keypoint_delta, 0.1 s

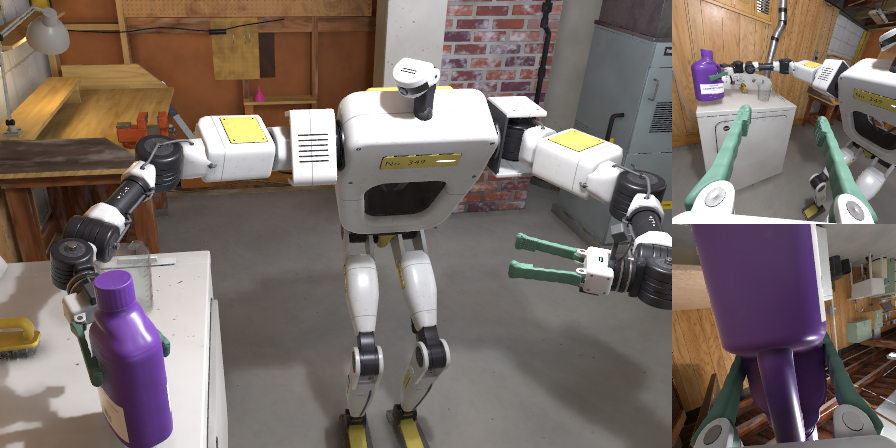R -319 651 757, 62 26 -74, 77 0 64, 98. L 364 580 991, -93 0 36, 36 0 93, 100. Camera 837, 1 46 89, 100 -2 0

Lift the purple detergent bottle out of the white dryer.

R501468502506501506491502494 L500474502501500501501500501
